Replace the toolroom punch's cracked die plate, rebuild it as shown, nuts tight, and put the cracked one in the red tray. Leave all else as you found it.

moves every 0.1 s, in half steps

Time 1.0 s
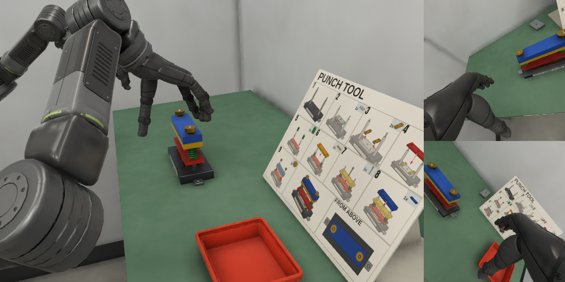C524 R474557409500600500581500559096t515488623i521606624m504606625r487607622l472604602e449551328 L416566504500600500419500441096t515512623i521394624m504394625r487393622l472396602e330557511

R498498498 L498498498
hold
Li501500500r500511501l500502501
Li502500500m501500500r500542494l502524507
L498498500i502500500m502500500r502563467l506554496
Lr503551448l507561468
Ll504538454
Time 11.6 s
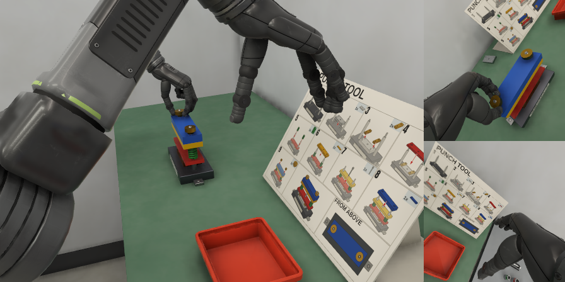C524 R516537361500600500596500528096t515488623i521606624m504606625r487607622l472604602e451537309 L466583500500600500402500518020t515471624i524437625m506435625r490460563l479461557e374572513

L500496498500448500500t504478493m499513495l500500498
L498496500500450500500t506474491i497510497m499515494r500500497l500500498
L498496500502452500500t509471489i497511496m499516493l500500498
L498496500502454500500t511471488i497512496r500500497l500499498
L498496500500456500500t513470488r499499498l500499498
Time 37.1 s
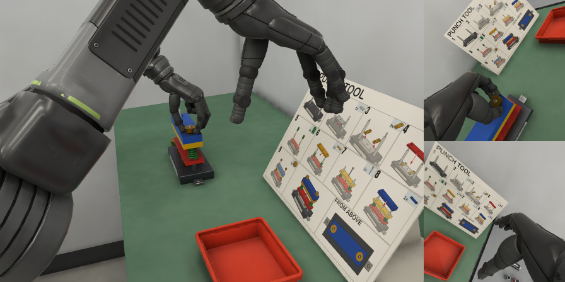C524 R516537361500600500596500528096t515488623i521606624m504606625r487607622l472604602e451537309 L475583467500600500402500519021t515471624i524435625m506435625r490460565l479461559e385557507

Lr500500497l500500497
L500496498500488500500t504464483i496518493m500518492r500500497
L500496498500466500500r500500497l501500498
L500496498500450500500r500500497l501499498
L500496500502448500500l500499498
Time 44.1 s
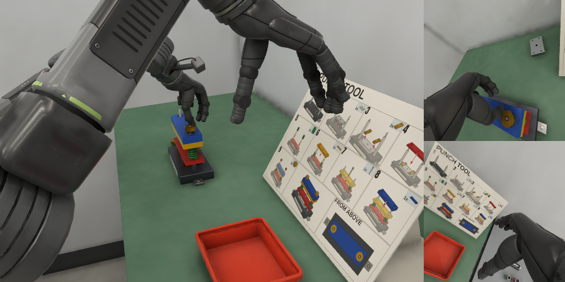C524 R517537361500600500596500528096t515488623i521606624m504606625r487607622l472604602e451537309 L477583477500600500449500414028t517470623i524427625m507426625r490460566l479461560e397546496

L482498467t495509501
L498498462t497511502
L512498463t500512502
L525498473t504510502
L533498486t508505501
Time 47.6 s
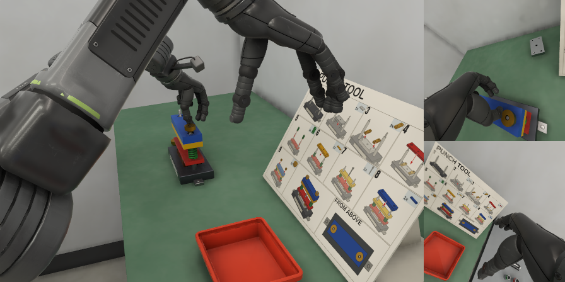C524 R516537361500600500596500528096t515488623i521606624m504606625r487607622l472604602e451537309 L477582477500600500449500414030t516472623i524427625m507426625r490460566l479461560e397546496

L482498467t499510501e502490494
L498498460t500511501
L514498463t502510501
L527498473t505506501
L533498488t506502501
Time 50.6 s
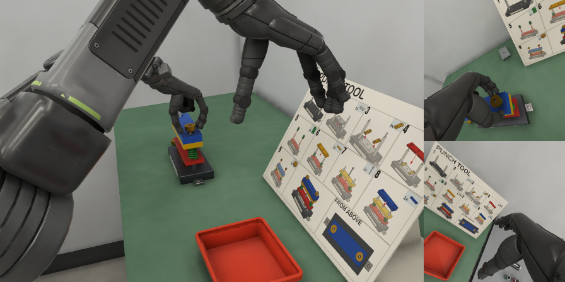C524 R516537361500600500596500528096t515488623i521606624m504606625r487607622l472604602e451537309 L475582467500600500417501444036t515479624i524428625m507427625r490460566l479461560e392548500

L498498498500462500500t500497500i500501500m500501500
L498498496500444500500t500492498i500503499m499503499r500500498l500499499
L498498498500432500500t500499500i500501500m500501500r500500499l501500500
L498498498500426500500t501492498i500506499m500506499r500500498l501500499e545470446
L498498498500434500500t501488497i499508499m500508498r500500497l501500497e531454444
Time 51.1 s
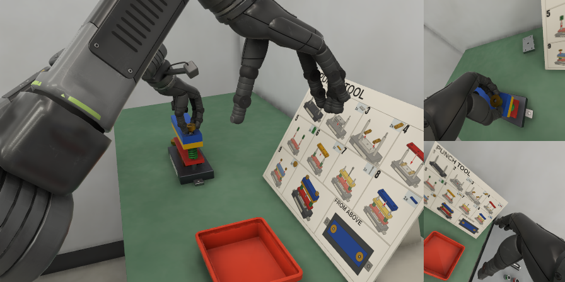C524 R517537361500600500596500528096t515488623i521606624m504606625r487607622l472604602e451537309 L475582466500600500454500411023t515472624i524434625m507434625r490460565l479461559e400544491

L498496498500446500500t502485495i499508498e519452449
L498484500500464500500t502485496m499507498r500500497e512456455
L498466500500482500500i499508498r500500497l501500498e500456464
L498446498l500500498e490454470
L498436496500504500500r500500497l500500498e491462474
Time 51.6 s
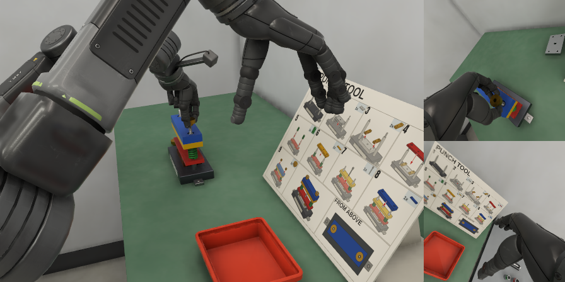C524 R517537361500600500596500528096t515488623i521606624m504606625r487607622l472604602e451537309 L475577466500600500481500402020t515470623i524434625m506435625r490460560l479461555e402531481

L501448490500512500500r500499497l500500498e495474480
L509478481502520500500
L515506471500528500500r500499498l500499498
L516528465500534500500
L516536463500538500500
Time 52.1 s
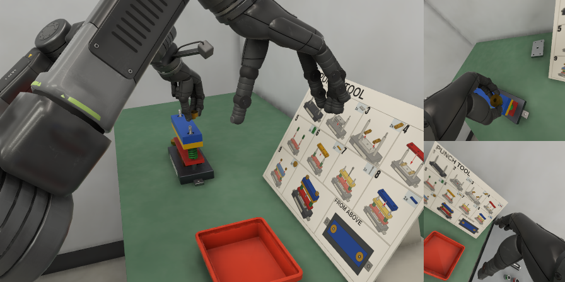C524 R517537360500600500596500528096t515488623i521606624m504606625r487607622l472604602e451537309 L478572461500600500466500406020t515470623i524434625m506435625r490459557l479460552e401529479

L516538459500538500500r499499499l500499499
L516538459500538498500
L516538461500538498500
L516540461498540500500r500498499l500499500
L518538461498538500500
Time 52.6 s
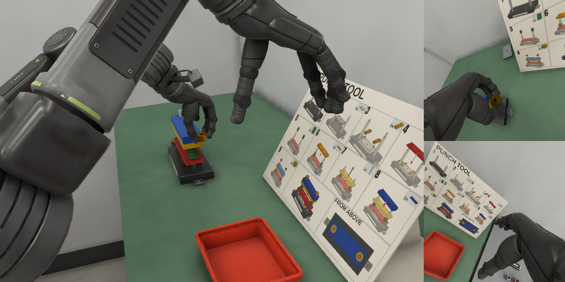C524 R517537360500600500596500528096t515488623i521606624m504606625r487607622l472604602e451537309 L483583451500600501436501423020t515470623i524434625m506435625r490458556l478459551e404534481

L516544461500538500500
L516554463500536498500
L513570471498528498500
L507588482498518500500
L502592492500510500500
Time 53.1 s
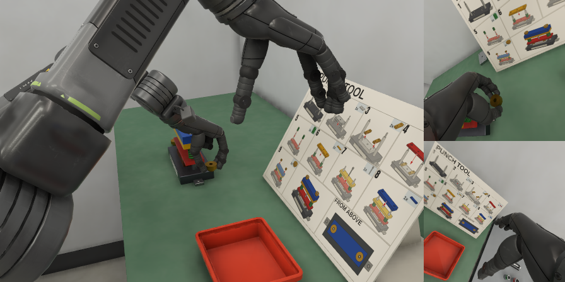C524 R517537360500600500596500528096t515488623i521606624m504606625r487607622l472604602e451537309 L488601442500600500415500447020t515470623i524434625m506435625r490457556l478458551e408544483

L500582496e514534503
L498560500
L496538500
L496516500t502487496i498509497
L498504500
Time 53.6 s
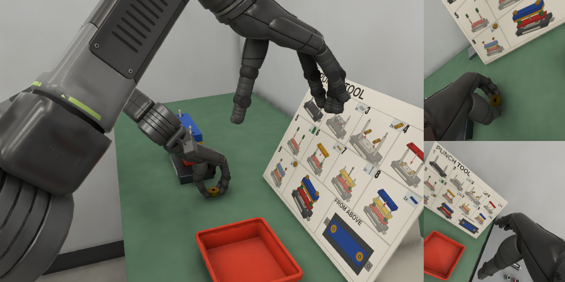C524 R517537360500600500596500528096t515488623i521606624m504606625r487607622l472604602e451537309 L488615441500600500414500448020t515470623i524434625m506435625r490457556l478458551e411550483

hold
hold
hold
Lt501493498i500504499m500503499
Lt500499500i500500501m500500501
Lt500501500i500499500m500499500
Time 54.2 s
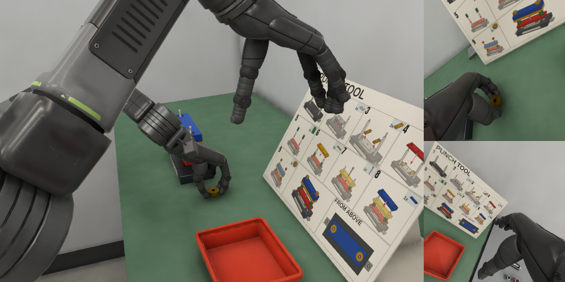C524 R517537360500600500596500528096t515488623i521606624m504606625r487607622l472604602e451537309 L488615441500600500414500448022t515472624i524434625m506435625r490457556l478458551e411550483

Lt500501500i500498500m500498500
Lt500502499i500497499m500497499
Lt500502500i500497500m500497500
Lt500510500i500491500m500491500r500502504l501502502
Lt500515501i500485501m500486501l500501503
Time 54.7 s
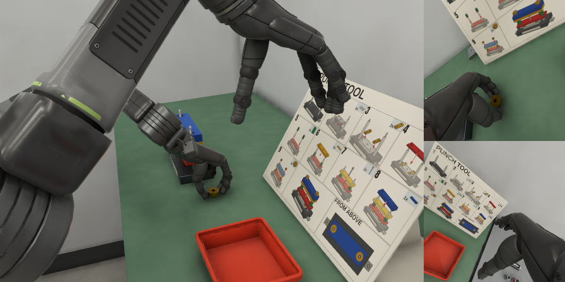C524 R517537360500600500596500528096t515488623i521606624m504606625r487607622l472604602e451537309 L488615441500600500414500448035t515478624i524427625m506428625r490458558l478459552e411550483

Lt500521501i500477500m501482501r500502507l501502505
Lt500514500i500479499m501485500r500500504
Lt500507500i500489499m501488499r500500504
Li500502500m500492499r500500502l500500502
Li500507501r500500502
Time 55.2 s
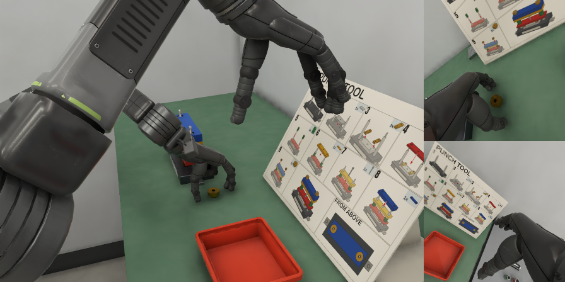C524 R517537360500600500596500528096t515488623i521606624m504606625r487607622l472604602e451537309 L488615441500600500414500448071t515494624i524408625m506409625r490459564l478460557e411550483

Lm500498500r500500502l500500502
L496486500t500498500i500502500r500501502l501500502
L496466500t501491500i500503500m500505500r500501500l501500500
L498438500t501485499i500506500m500509500r500500497l501500497
L498412500t500502500i500500501m500504501r500500501l500500501e486462495
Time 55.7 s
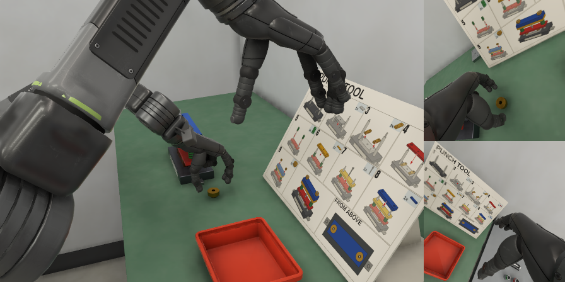C524 R517537360500600500596500528096t515488623i521606624m504606625r487607622l472604602e451537309 L488607441500600500414500448054t516484624i524416625m506414625r490460564l479460557e410547483

L498396504i500498500e482454493
L496388506500502500500r500500502l500500502e480454493
L489400523500504500500m500499500
L478418545500508500500
L470444572500512500500
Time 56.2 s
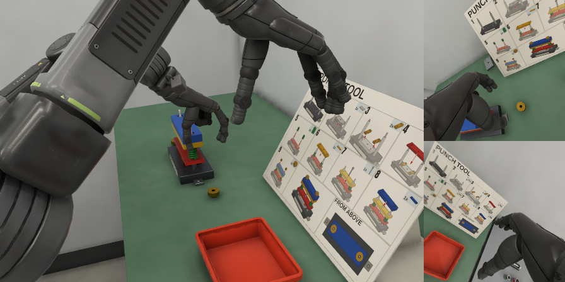C524 R517537360500600500596500528096t515488623i521606624m504606625r487607622l472604602e451537309 L485582447500600500412500452066t515494624i524412625m506412625r490460566l479461559e403538485

L463470588500516500500
L457484598500518500500e429518568
L455490602500518500500e425524566
L457492600500518500500e429528558
L461492594500518500500e435532550
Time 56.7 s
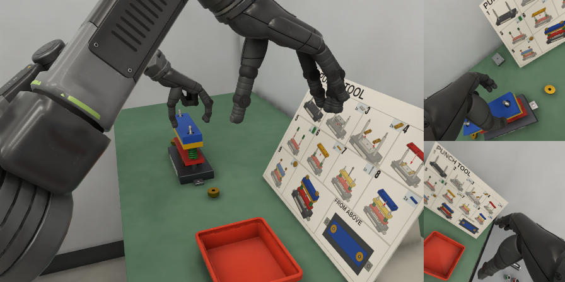C524 R516537361500600500596500528096t515488623i521606624m504606625r487607622l472604602e451537309 L475579473500600500406500466066t515494624i524412625m506412625r490460566l479461559e385543502

L466502578500514500500e444530539
L475522553500510500500
L485540529
L495546512
L498536502
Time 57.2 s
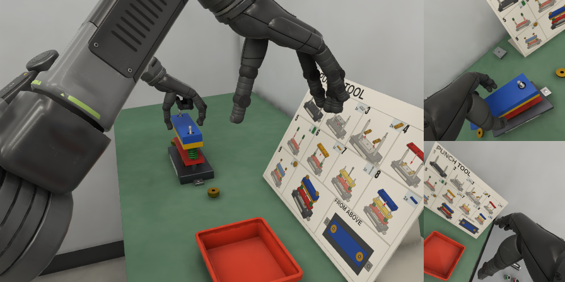C524 R517537361500600500596500528096t515488623i521606624m504606625r487607622l472604602e451537309 L470587483500600500404500472066t515494624i524412625m506412625r490460566l479461559e375550509

L498516498
L498502498500500500500
hold
hold
Lt500497500i500503500m500503500
Lt500491500i500508500m500508500
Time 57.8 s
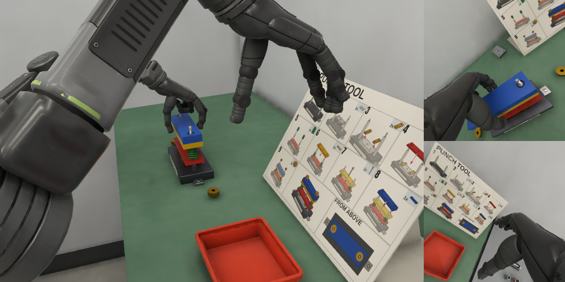C524 R516537361500600500596500528096t515488623i521606624m504606625r487607622l472604602e451537309 L470589483500600500404500472063t515492624i524414625m506414625r490460566l479461559e375551509

Lt500488500i500512500m500512500
Lt500489500i500512500m500512500
Lt500490500i500511500m500511500
Lt501493499i500503499m500504498
Lt502473494i499511498m499511496r500500497l500500498
Lt504457484i498520495m499519492
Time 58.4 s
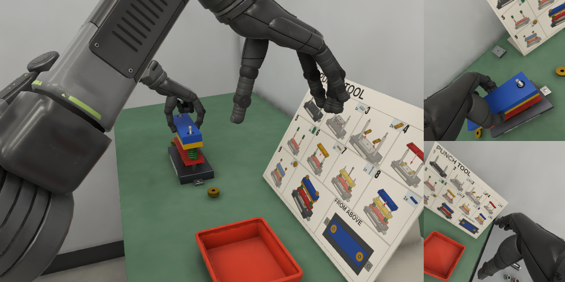C524 R517537361500600500596500528096t515488623i521606624m504606625r487607622l472604602e451537309 L471589483500600500404500472045t515483625i524423625m506423625r490460565l479461559e375551509

L496494498t505454482i497523494m499522492r500500497l501500497
L498476498t505453481i497527493m499526491r500500497
L498456498r500500497l501499498
L498436498t505453480m499526490r500500497l500500498
L496428498r500500497l500500498e505472488
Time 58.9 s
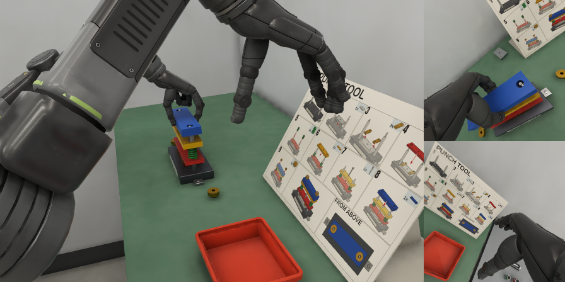C524 R517537361500600500596500528096t515488623i521606624m504606625r487607622l472604602e451537309 L470582484500600500404500472043t515482625i523424625m506424625r490460561l479460555e375549508

L492426502e501470488
L485436511r500499497l500499498e494476492
L466466530
L446496547t505454481i498526493m500525491l500499498
L431522562
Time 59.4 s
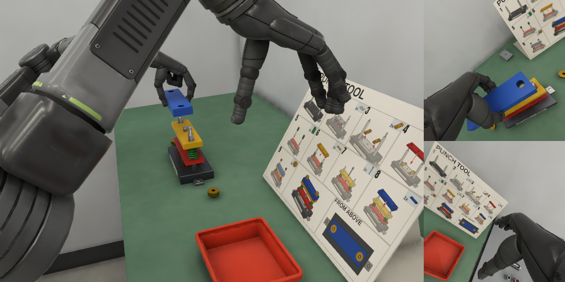C524 R517537360500600500596500528096t515488623i521606624m504606625r487607622l472604602e451537309 L466571488500600500404500472043t515482625i523424625m505424625r490459557l479459552e369547509

L425534568t504455482i498525493m500524491r499499499l500499499
L423540568
L425542566t504456483r500499499
L431550562
L437560555
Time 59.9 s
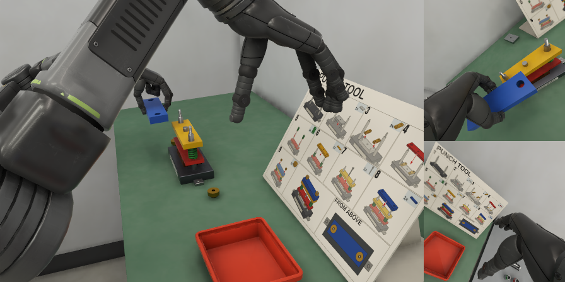C524 R516537361500600500596500528096t515488623i521606624m504606625r487607622l472604602e451537309 L445583507501600500404501472043t515482625i523424625m506424625r490458556l478458551e349561516

L454576540
L471584524500500502500
L486582507
L496572500
L500564496
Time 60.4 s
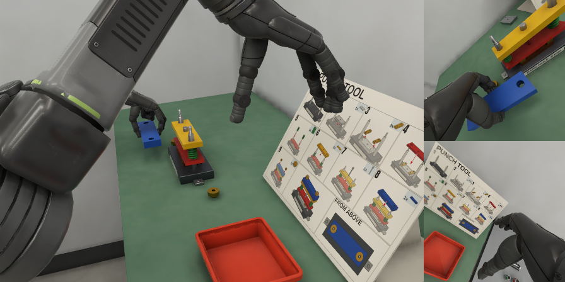C524 R517537361500600500596500528096t515488623i521606624m504606625r487607622l472604602e451537309 L438605513499600500404499472043t515482625i523424625m506424625r490458556l478458551e338571516

L498554496
L498540496
L498522498
hold
L498498498
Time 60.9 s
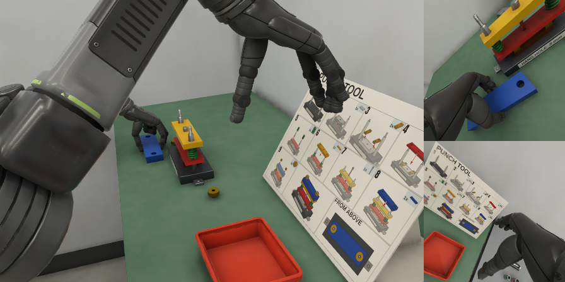C524 R516537361500600500596500528096t515488623i521606624m504606625r487607622l472604602e451537309 L438615513500600500404500472043t515482625i523424625m506424625r490458556l478458551e337573516

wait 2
Lt501476495i499513498m500512497
Lt500501500i500501500m500501500
Li500499500m500499500
Lt500501500i500498500m500498500
Lt500501500i500498500m500498500
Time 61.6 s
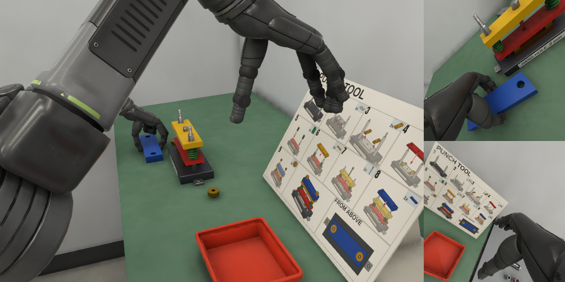C524 R516537361500600500596500528096t515488623i521606624m504606625r487607622l472604602e451537309 L438615513500600500404500472049t515485625i523422626m506422626r490458556l478458551e337573516

L500494498i500497500m500497500
L500472498t500508499i500492500m500491500r500500503l501502502
L500446498t500511499i500488500m500487500r500501504l501502503
L498414498t500508500i500492500m500492500r500502508l500502506e512482499
L500394496t500503500i500498500m500498500e518472499
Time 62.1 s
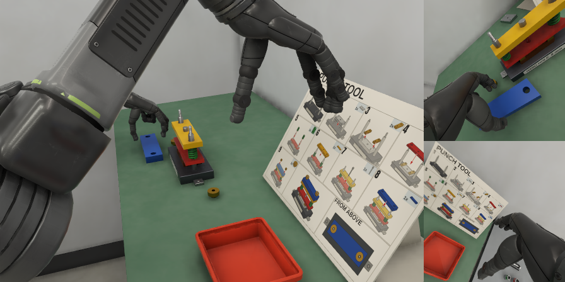C524 R516537361500600500596500528096t515488623i521606624m504606625r487607622l472604602e451537309 L438602513500600500404500472070t515495624i524410626m506410626r490460562l478461556e338571516

L504384492e528464499
L511386485m500502500r500500502l501500502e540456498
L532402466r500500502e554450497
L555420445l500500502e570442492
L570446430l500500501e579440486
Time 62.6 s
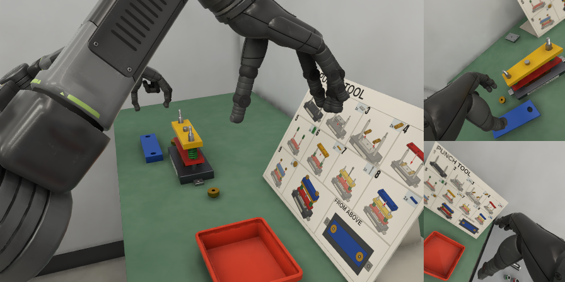C524 R516537361500600500596500528096t515488623i521606624m504606625r487607622l472604602e451537309 L447578505500600500404499472068t515495624i523412626m506412626r490460566l479461559e350559515

L578460422e583442480
L582470420
L580474422
L570498430
L557524443
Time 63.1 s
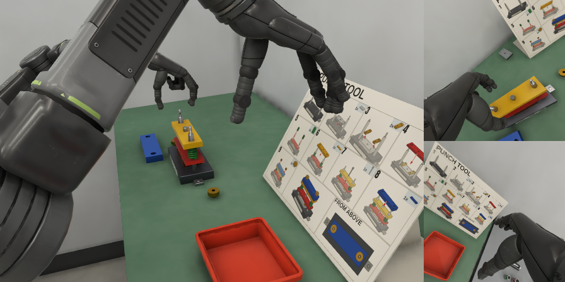C524 R517537361500600500596500528096t515488623i521606624m504606625r487607622l472604602e451537309 L467574487499600500404499472068t515495624i523412626m506412626r490460566l479461559e371547509

L534560466500500498500e530506492
L513582483
L500578494
L498560498
L498532500
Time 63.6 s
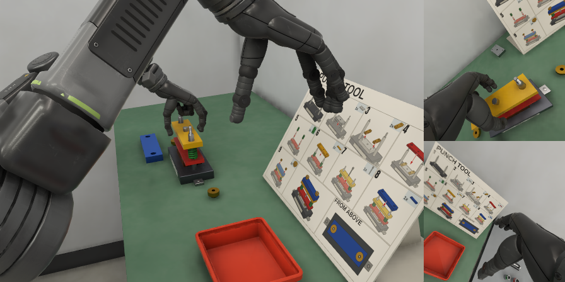C524 R516537361500600500596500528096t515488623i521606624m504606625r487607622l472604602e451537309 L470590483500600500404500472068t515495624i523412626m506412626r490460566l479461559e375551509

hold
L498498498
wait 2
Lt500494500i500504499m500506499
Lt500488500i500510499m500511499
Lt500488500i500511500m500512500
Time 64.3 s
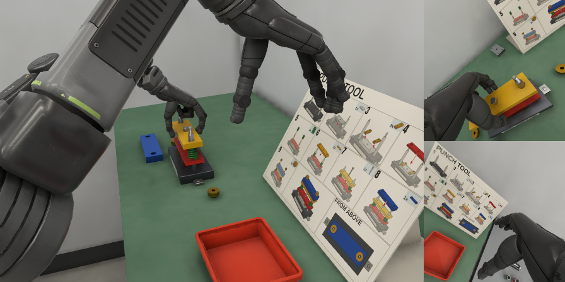C524 R517537361500600500596500528096t515488623i521606624m504606625r487607622l472604602e451537309 L470592483500600500404500472053t515487624i523418625m506420625r490460566l479461559e375552510

Lt500489500i500513500m500512500
Lt500494500i500507500m501500500
Lt501484497i499506499m500507497r500500498l500500499
Lt503466490i498514497m500515494r500500497l500500497
Lt505453482i498522495m499523492l501500497
L498486498t505455482i498523494r500500497
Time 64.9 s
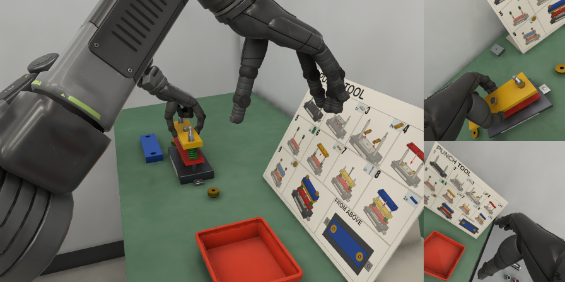C524 R516537361500600500596500528096t515488623i521606624m504606625r487607622l472604602e451537309 L470592483500600500404500472044t515482624i523423625m506423625r490460564l479461557e375552510

L500466500t505453481i498526493m499526491r500500497l501499498
L500444498l500500498
L498430498r500500497l500500498
L498424496t505453480r500500497l500500498e505466486
L498422496
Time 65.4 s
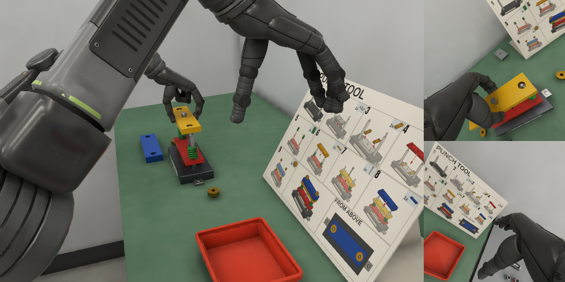C524 R516537361500600500596500528096t515488623i521606624m504606625r487607622l472604602e451537309 L470580483500600500404500472043t515482625i523424625m507424625r491460560l479460554e375548508

L495428484r500499498l500499498
L492440466
L487466443
L482500419r499499499l500499499
L477530405e515488487
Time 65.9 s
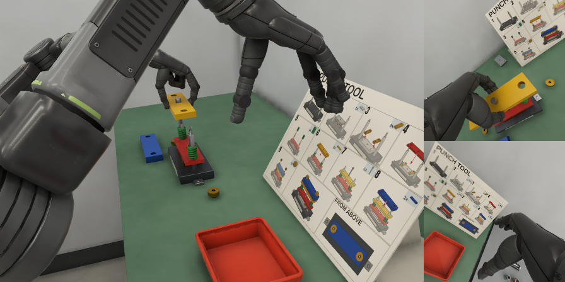C524 R517537361500600500596500528096t515488623i521606624m504606625r487607622l472604602e451537309 L469569475500600500404500472043t515482624i524424625m507424625r491459558l479459552e378542504

L477544399e521488485
L477546397r500499499e529488480
L477546397e537488476
L477554403e541492474
L479564411e547498472
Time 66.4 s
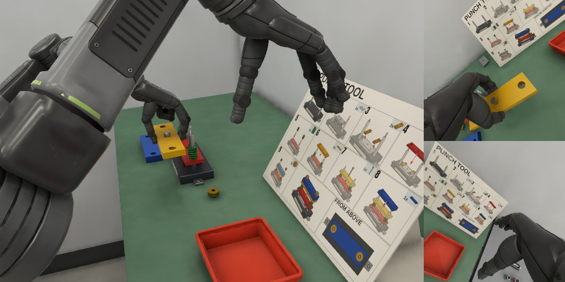C524 R517537361500600500596500528096t515488623i521606624m504606625r487607622l472604602e451537309 L463581449500600500404500472043t515482624i524424625m507424625r490458556l478459551e385538499

L484574433e545508476
L490580456e537518486
L493576476e530524492
L494558492
L496542498
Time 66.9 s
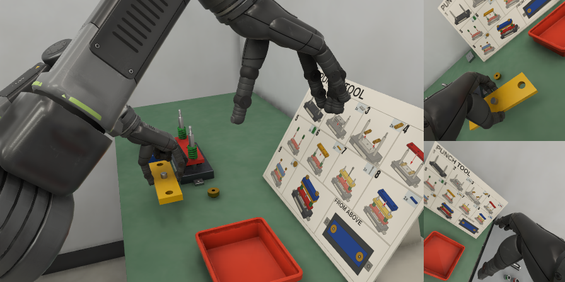C524 R517537361500600500596500528096t515488623i521606624m504606625r487607622l472604602e451537309 L461601436500600500404500472043t515482624i524424625m507424625r490458556l478459551e394543496

L498538502
L498536500
L498538500
L498534500
L498526500
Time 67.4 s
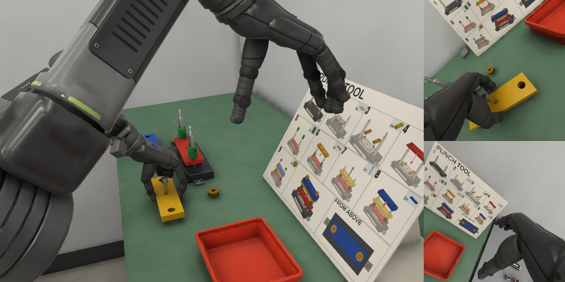C524 R517537361500600500596500528096t515488623i521606624m504606625r487607622l472604602e451537309 L461613436500600500404500472043t515482624i524424625m507424625r490458556l478459551e397548496

L498514500
hold
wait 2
L498498500t504463488i498519496m499520494r500499499
L498496500t501487498i500507499m500507499r500499500
Lt500501500i500499500m500499500r500501500e500492496
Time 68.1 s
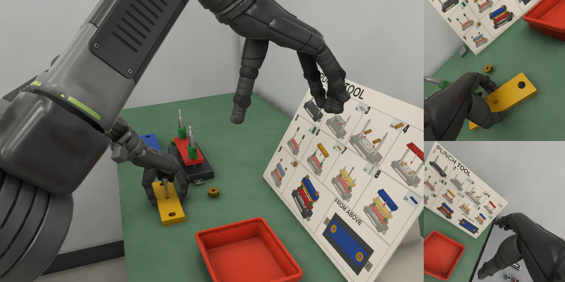C524 R517537360500600500596500528096t515488623i521606624m504606625r487607622l472604602e451537309 L461615436500600500404500472044t515482625i523423625m507423625r490457556l478459551e397549497

Lt500501500i500499500m500499500r500501500
Lt500501500i500498500m500498500
L498494500t500501500i500498500m500498500
L496474500t500505499i500494500m500495500r500500502l500501501
L498448500t500511499i500490500m500490500r500501504l501502503
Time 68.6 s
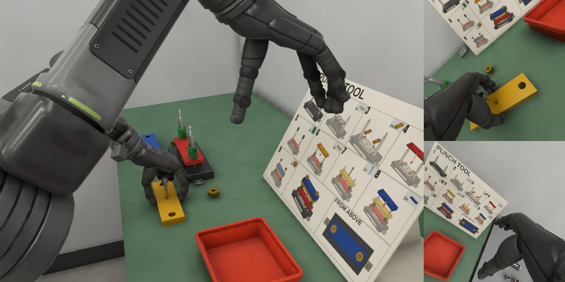C524 R517537361500600500596500528096t515488623i521606624m504606625r487607622l472604602e451537309 L461613436500600500404500472052t515486625i524419625m507420625r490458557l478459551e397548496

L498420500i500490500m500490500l500502505
L496406502t500506500i500495500m500495500r500501506
L491420519t500501501i500501500m499500500l500500502e466468508
L484446541i500502500m500501500r500500504l501500502
L474478569t500499500m500501500
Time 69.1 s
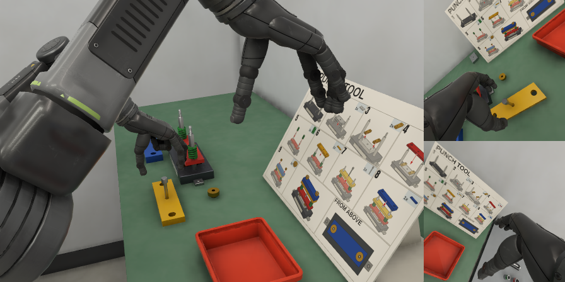C524 R517537360500600500596500528096t515488623i521606624m504606625r487607622l472604602e451537309 L460595439500600500404500472069t515495624i524412625m506412626r490460564l478461556e389541498

L467496592r500500502l500500502
L462502608l500500502
L462502608e403542553
L464500606e410540539
L475500597e427540528
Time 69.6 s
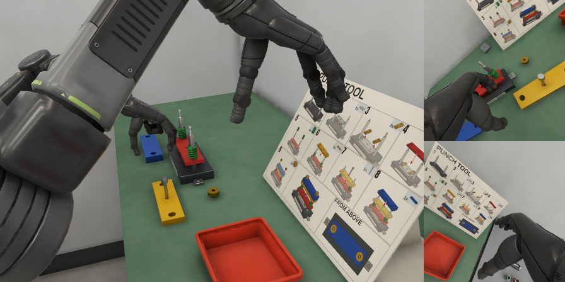C524 R516537361500600500596500528096t515488623i521606624m504606625r487607622l472604602e451537309 L450595466500600500404500472067t515495624i524412625m506412626r490460566l479461559e366551512

L510500578e467524514
L547500558
L578498540
L592500529
L579510520
